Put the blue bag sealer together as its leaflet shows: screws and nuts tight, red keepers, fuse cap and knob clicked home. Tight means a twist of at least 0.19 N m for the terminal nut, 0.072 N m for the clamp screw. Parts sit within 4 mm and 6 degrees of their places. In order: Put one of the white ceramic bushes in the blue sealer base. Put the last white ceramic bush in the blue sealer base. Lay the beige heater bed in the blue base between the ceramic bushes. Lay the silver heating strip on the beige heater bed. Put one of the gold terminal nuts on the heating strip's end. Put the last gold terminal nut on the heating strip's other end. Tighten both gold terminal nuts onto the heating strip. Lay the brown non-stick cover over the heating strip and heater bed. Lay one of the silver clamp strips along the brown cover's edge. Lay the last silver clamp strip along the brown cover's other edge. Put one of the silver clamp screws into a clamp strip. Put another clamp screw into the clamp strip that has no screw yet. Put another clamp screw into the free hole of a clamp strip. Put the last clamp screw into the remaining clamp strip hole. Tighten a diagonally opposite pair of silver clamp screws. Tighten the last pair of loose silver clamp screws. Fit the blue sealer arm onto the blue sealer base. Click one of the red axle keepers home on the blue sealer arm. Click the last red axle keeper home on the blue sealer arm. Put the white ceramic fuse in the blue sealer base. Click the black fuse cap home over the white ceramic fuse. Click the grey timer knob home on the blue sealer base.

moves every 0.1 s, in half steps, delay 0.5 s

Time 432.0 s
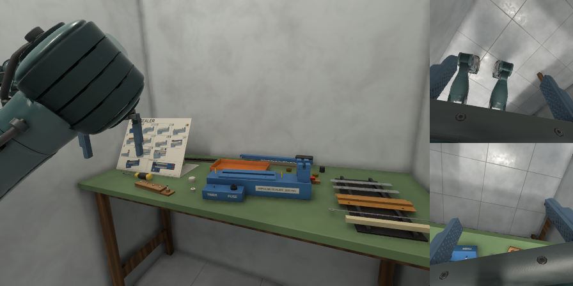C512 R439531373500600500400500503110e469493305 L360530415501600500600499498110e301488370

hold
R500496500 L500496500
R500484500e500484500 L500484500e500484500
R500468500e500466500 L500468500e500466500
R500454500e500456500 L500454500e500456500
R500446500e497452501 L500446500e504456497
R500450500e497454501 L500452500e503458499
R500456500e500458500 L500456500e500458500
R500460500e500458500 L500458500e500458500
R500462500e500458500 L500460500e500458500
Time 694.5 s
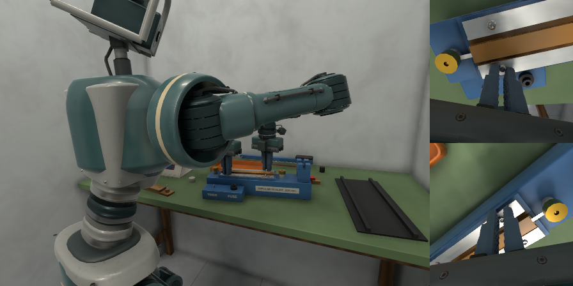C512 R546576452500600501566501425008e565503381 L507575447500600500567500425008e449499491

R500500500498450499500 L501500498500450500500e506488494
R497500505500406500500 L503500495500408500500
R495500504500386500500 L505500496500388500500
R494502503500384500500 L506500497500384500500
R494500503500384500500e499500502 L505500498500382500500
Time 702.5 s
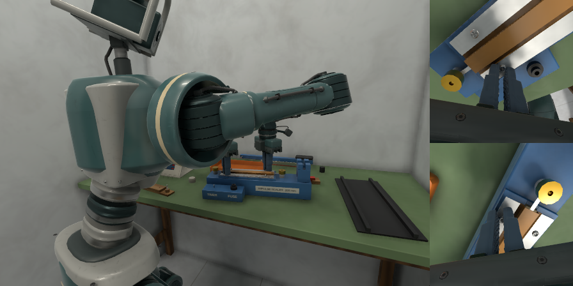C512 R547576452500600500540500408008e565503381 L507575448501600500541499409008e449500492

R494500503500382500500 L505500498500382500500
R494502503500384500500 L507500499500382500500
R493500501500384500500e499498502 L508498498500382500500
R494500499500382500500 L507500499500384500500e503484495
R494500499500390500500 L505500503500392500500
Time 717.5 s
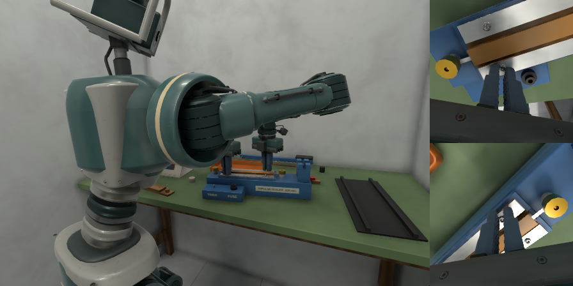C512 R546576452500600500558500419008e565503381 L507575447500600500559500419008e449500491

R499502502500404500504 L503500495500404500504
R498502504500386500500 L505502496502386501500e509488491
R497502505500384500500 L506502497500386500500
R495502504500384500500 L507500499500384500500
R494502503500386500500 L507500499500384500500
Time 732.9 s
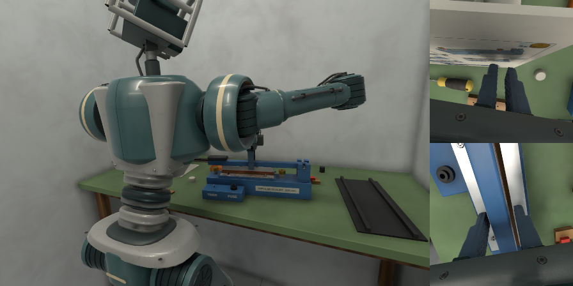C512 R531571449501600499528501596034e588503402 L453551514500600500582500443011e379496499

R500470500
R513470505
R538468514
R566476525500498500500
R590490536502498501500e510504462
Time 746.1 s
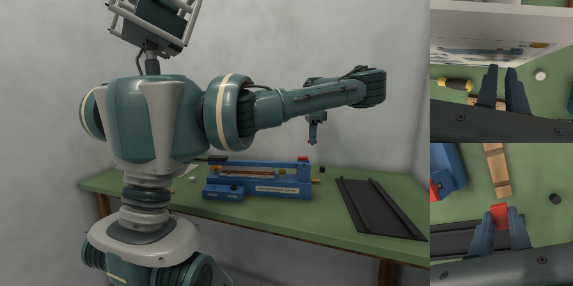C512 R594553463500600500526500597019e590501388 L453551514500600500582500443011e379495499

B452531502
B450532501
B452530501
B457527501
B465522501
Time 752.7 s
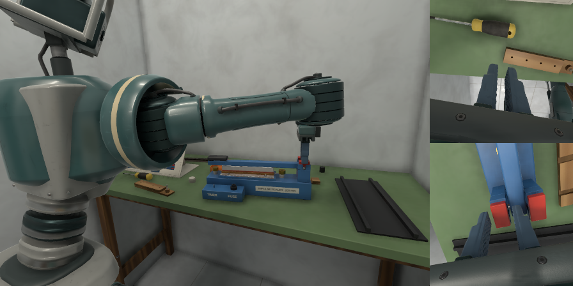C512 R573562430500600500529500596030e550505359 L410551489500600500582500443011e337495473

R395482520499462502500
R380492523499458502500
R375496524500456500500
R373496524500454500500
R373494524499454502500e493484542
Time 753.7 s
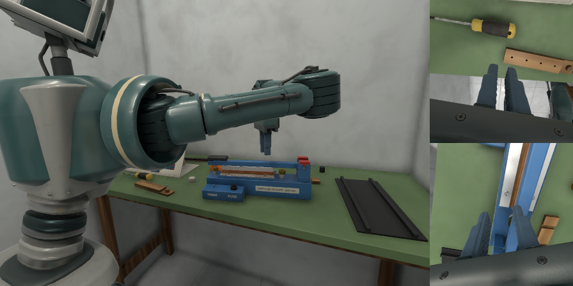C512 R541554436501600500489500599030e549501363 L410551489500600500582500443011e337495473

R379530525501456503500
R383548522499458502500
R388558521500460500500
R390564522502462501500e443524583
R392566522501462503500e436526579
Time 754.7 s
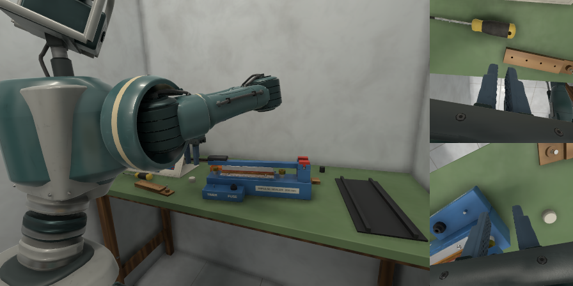C512 R472566449500600499417501556030e531501404 L410551489500600500582500443011e337495473

R491516504
hold
R500500500500500500500
hold
hold
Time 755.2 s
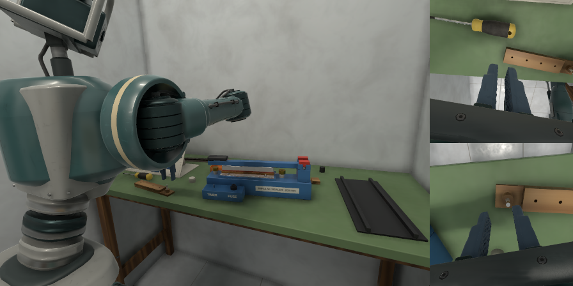C512 R448581453500600500405500530030e514510419 L410551489500600500582500443011e337495473

hold
R499504497500500500488
R497510496
R496518498
R500522500
R500518500
R500510500
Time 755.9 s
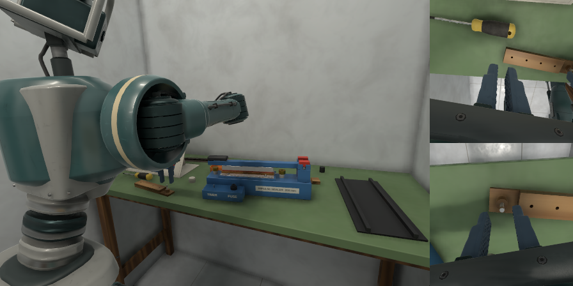C512 R447583454499600500404499528030e513511420 L410551489500600500582500443011e337495473

hold
hold
hold
R500500500500500500482
hold
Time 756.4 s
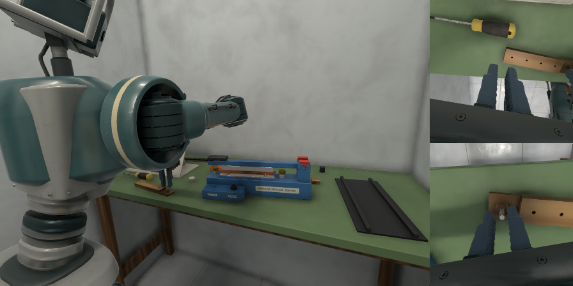C512 R447587453499600500404499528018e512514420 L410551489500600500582500443011e337495473

hold
hold
hold
hold
hold
hold
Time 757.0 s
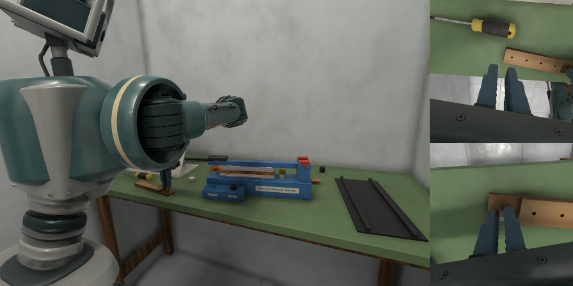C512 R447588453499600500404499528010e512514420 L410551489500600500582500443011e337495473

R500488500
R500476500
R500472500
R505472498
R530466491500504500500
R559462484500508500500
R591464475500510500500
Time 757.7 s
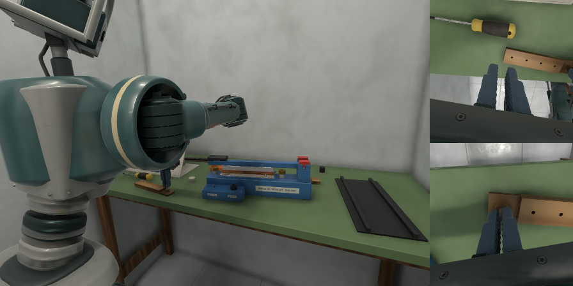C512 R447587453499600500404499528005e512513420 L410551489500600500582500443011e337495473

R616470468498512499500
R627474465498514499500
R625476464498516499500e577482401
R627478465498516499500e566482397
R627482465498514499500e555490396
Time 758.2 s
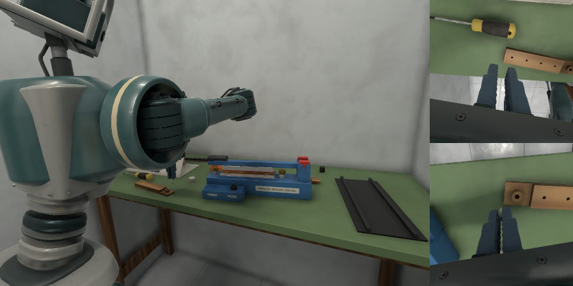C512 R455578451499600501405499532005e518508416 L410551489500600500582500443011e337495473

R621494466498514499500e543500401
R610510470500512500500
R583522477500510500500
R553528486
R524520493499502497500
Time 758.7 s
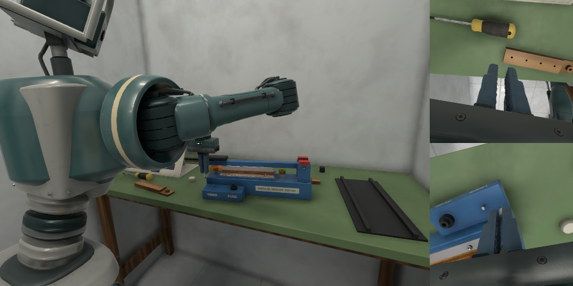C512 R489571442499600500410499544005e540504391 L410551489500600500582500443011e337495473

hold
R500500500
hold
hold
R498502499
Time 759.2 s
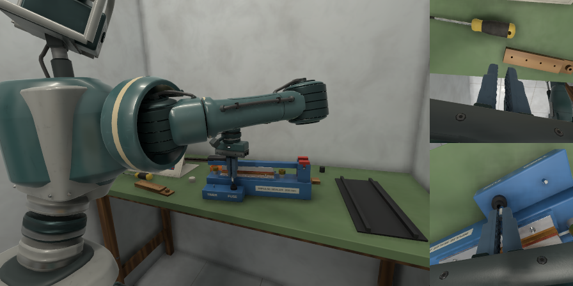C512 R512575435499600500414500552005e548506371 L410551489500600500582500443011e337496472

hold
R498506499
R500508500
R500510500
R500508500
R499506502
hold
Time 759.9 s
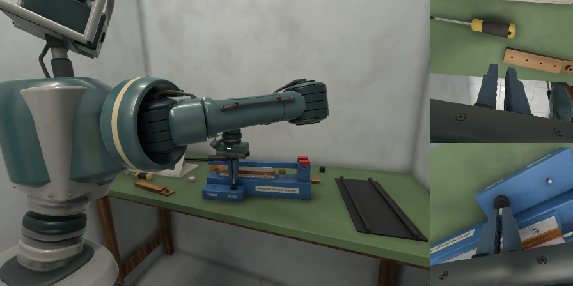C512 R512575435500600500414500552005e548506371 L410551489500600500582500443011e337496472

hold
hold
R502510501
R500518500
R500518500
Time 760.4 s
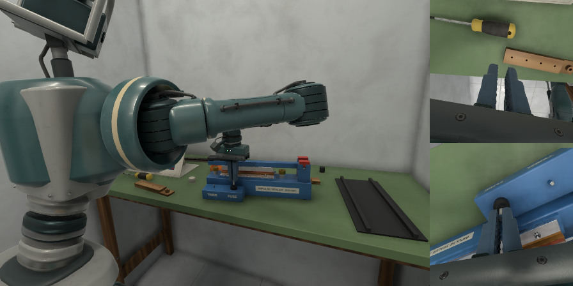C512 R512577435500600500414500552005e548507371 L410551489500600500582500443011e337496472

R500512500
hold
hold
hold
R500504500500500500511
hold
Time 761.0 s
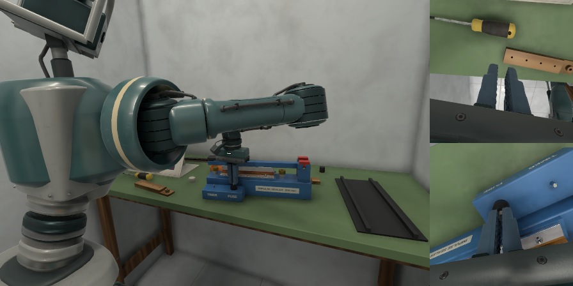C512 R512580435500600500414500552005e548509371 L410551489500600500582500443011e337496472

hold
hold
R500494500
R500482500
R500464500
R500448500
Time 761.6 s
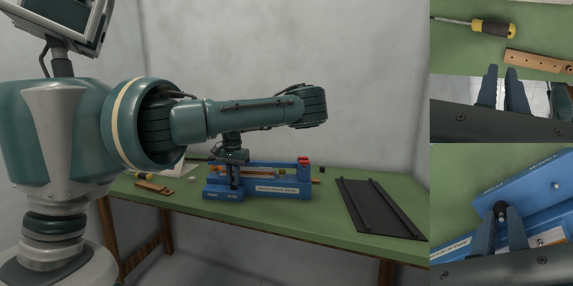C512 R512581435500600500414500552016e548509371 L410551489500600500582500443011e337496473

R502438501e499470493
R502430501
R500434500
R500446500
R500466500
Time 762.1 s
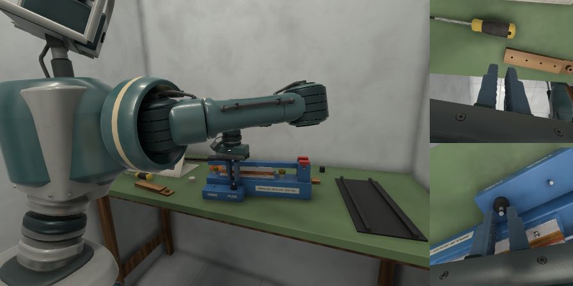C512 R512577435500600500414500552016e548507371 L410551489500600500582500443011e337496472

hold
R500498500
hold
hold
B504498503
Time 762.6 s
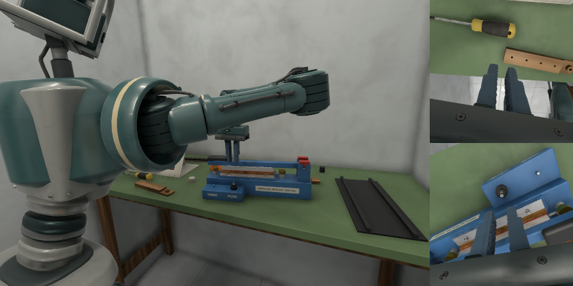C512 R512559435500600500415500552016e548501369 L410551489500600500582500443011e337496472

B513492511
B526484523
B538477534
B547473541
B550472543
B548473542
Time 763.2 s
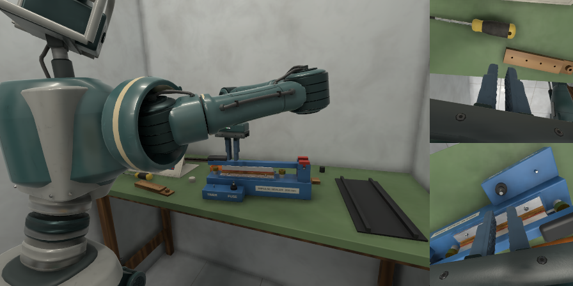C512 R513558437500600500414500551016e548500370 L410551489500600500583500444011e337496473

B541476537
B531482528
B519489516
hold
hold
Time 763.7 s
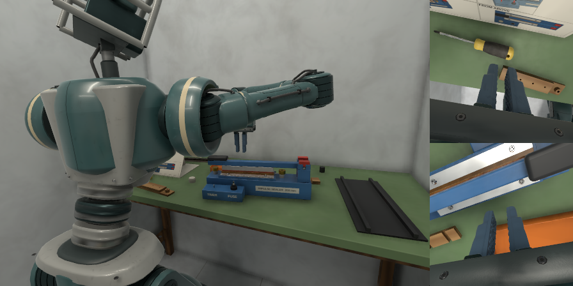C512 R524558465500600500408500539016e566500400 L415551503500600500590500456011e344496476

hold
hold
hold
hold
hold
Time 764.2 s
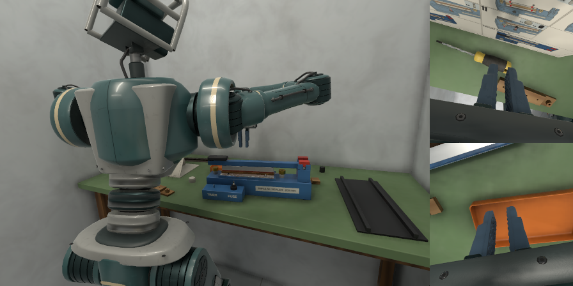C512 R528558481500600500405500532016e576500423 L417551511500600500593500462011e348496479

R534498505504514497520
R569500511509528496500
R598514513512538495500
R615530515513544493500
R625538518515548490500
R627538518514550487500
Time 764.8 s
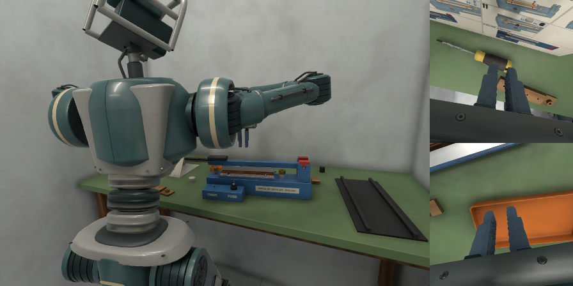C512 R527558480500600500405500533016e576500422 L416551510500600500593500462011e348496479

R627538518512550486500e506510476
R627538518512550486500e503504486
R628538516510550485500
R629538514509550484500
R627536515507550483500
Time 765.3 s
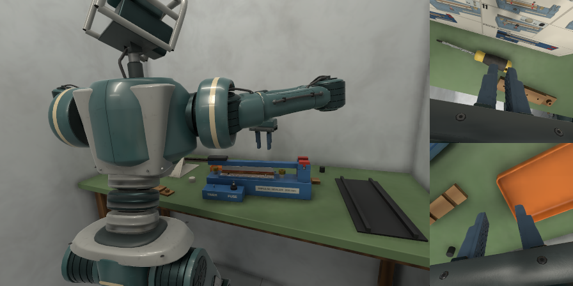C512 R554563483508599509423500564036e581505410 L417551510500600500593500462011e348496479

R627536515505550482500
R620534514505546482500
R608534511502540483500
R578534508502530488500
R546534507502520492500
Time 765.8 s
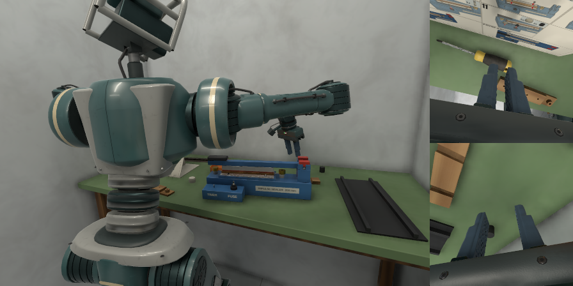C512 R589574487525596510460501592036e582508408 L417551510500600500593500462011e348496479

R520520504
R505506503
hold
R499500502
hold
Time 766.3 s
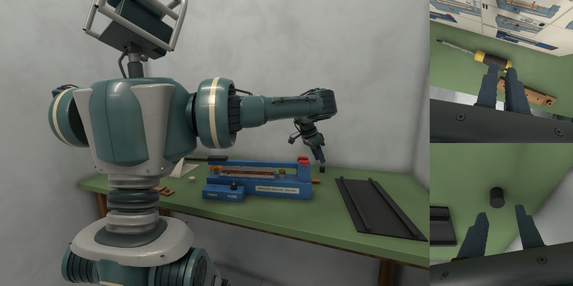C512 R618583490541591500498501600036e578513420 L417551510500600500593500462011e348496479

hold
hold
hold
R498500499
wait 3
R498508492500492500500
R494514485498484499500
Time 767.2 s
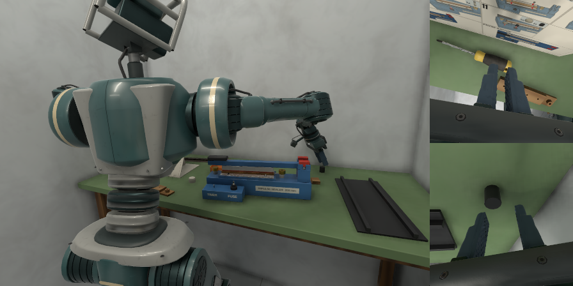C512 R621586490542591499502500600036e577514422 L417551510500600500593500462011e348496479

R497520489498488499500
R499520497500496500500
R499522502
R499518502
R500514500
R500510500
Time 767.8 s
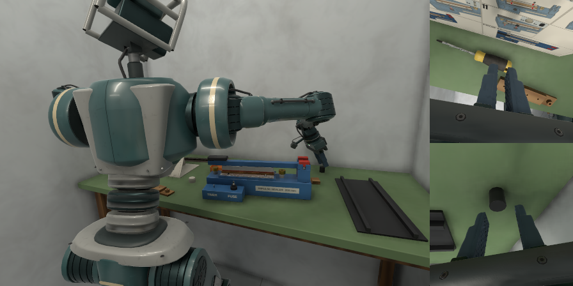C512 R620588489543590501496501600036e578514419 L417551510500600500593500462011e348496479

hold
hold
hold
R500500500500500500464
hold
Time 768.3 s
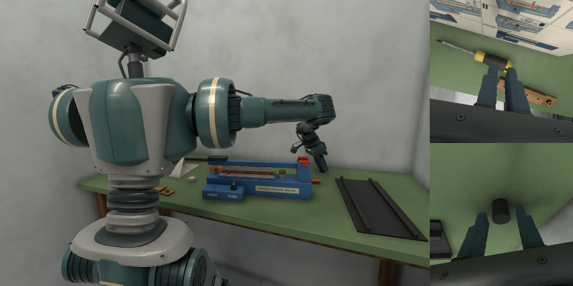C512 R620592488543590502494501600036e578516420 L417551510500600500593500462011e348496479

hold
hold
hold
hold
hold
hold
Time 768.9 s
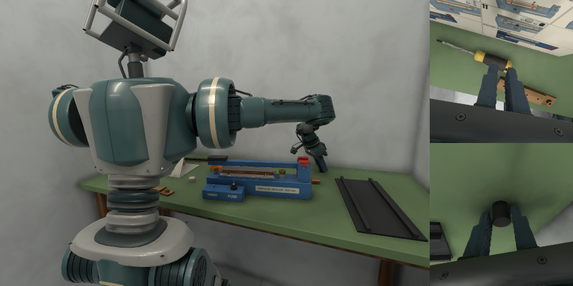C512 R620593488543590502495501600023e578516420 L417551510500600500593500462011e348496479

R500492500
R500484500
R500472500
R500464500
R500462500
R500470500
R500482500
hold
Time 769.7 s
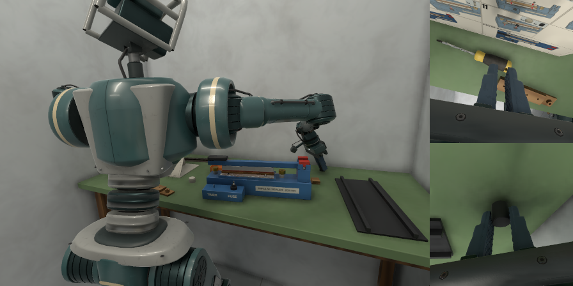C512 R620591488543590502494501600022e578516419 L417551510500600500593500462011e348496479

hold
hold
B497500496
B491500485
B482501469
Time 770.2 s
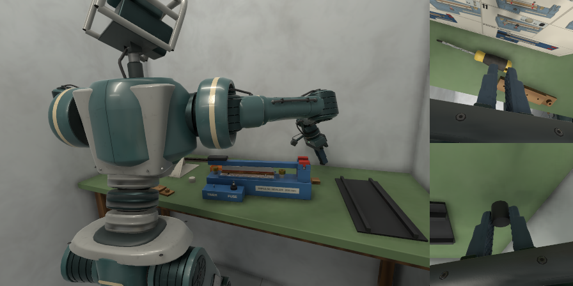C512 R620583489543590502495501600022e579513418 L417551510500600500593500462011e348496479

B472501454
B465501443
B461502435
B458503430
B458502430
B461502435
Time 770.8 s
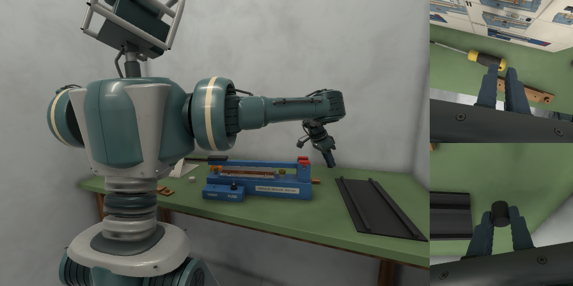C512 R624584473543590498501501600022e579513408 L423551507500600500590500456011e351496479

B467502444
B474501456
B483500470
B492500486
hold
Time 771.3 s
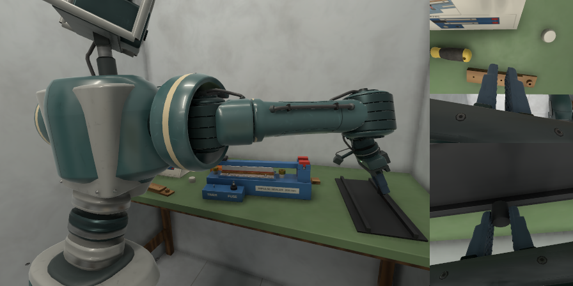C512 R631583405541590489526501597022e571513356 L444551489500600500576500435011e368496480

hold
hold
hold
hold
hold
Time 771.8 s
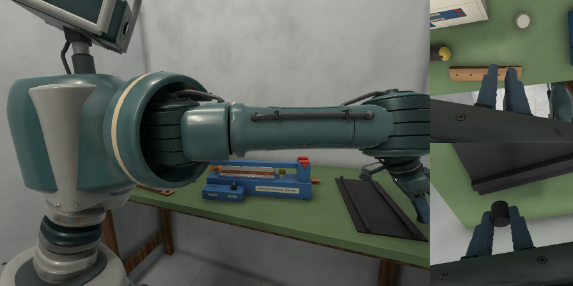C512 R628583373539591484537500593022e561513326 L453551478500600500568500427011e378496479

R471486516500492500500
R439474532500486500500
R409474548500478500500
R390484558500474500500
R383490563500472500500
R380492564499470502500
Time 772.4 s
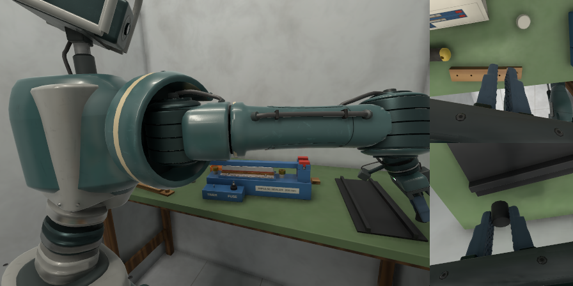C512 R628583374539590484537501593022e561513327 L453551479500600500568500427011e377496479

R379490566499470502500e503492520
R379490566501470503500e503486531
R379492566501470503500
R378492563500470500500
R377490565500472500500
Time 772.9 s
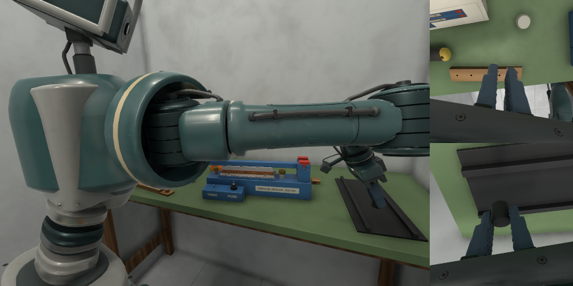C512 R607578385542590491520500598022e561510321 L453551479500600500568500427011e377496479

R379490566500472500500
R379490566499470502500
R380492564501470503500
R378492563502470501500e479488596
R378492563500470500500e472488601
